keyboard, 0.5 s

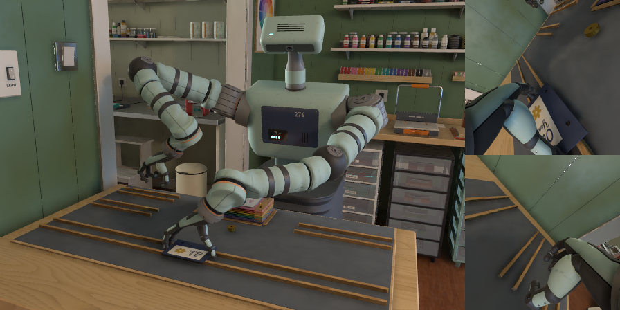R -229 392 1174, -5 100 3, -92 -5 39, 25, tips 14 14 91, 14 65 91, 5 37 62. L -95 469 906, -5 100 -7, 92 2 -38, 81, tips 13 21 97, 18 -100 97, 4 -99 99. Base. Camera 1267, 0 24 97, 100 -2 0

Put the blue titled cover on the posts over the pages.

R> x1 L> r10
